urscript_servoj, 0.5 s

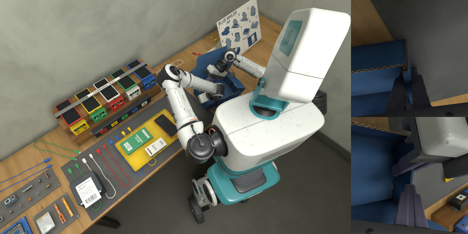R joints 49 24 -48 88 -102 83 -136, 486 -12 83, -4 59 -80, -3 80 59, 0. L joints 98 1 -125 104 -119 65 -61, 454 -4 26, 46 4 -89, -8 100 0, 9. Torso joints 389. Base. Camera -178 415 1049, 49 -19 -85, -38 -93 -1
servoj([0.8601, 0.4205, -0.8353, 1.5364, -1.7767, 1.4423, -2.3799]) # right
rq_move(255) # right
servoj([1.7186, 0.0213, -2.1752, 1.8136, -2.0764, 1.1401, -1.0567]) # left
rq_move(237) # left
set_torso([0.389])
set_base([0.000, 0.000, 0.0000])

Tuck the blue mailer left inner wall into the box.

servoj([0.8360, 0.4195, -0.8544, 1.5083, -1.7971, 1.4242, -2.3981]) # right
servoj([1.7208, 0.0216, -2.1708, 1.8058, -2.0598, 1.1389, -1.0732]) # left
rq_move(208) # left
set_torso([0.387])
set_base([0.000, 0.000, 0.0004])
